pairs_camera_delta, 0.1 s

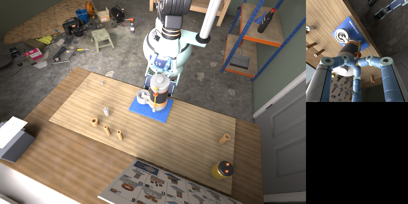R 46 -122 608, -8 67 74, 100 2 9, 7, tips 0 -11 132, 10 6 132, -10 6 132. Base. Camera 1438, 4 -57 -82

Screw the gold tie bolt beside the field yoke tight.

position x=+0 y=+0 z=+0 rotation rx=-2.0 ry=+17.4 rz=+19.5 grip=-7 thumb thumb_x=+0 thumb_y=+7 thumb_z=-4 index index_x=-8 index_y=-5 index_z=-7 middle middle_x=+10 middle_y=-6 middle_z=-7
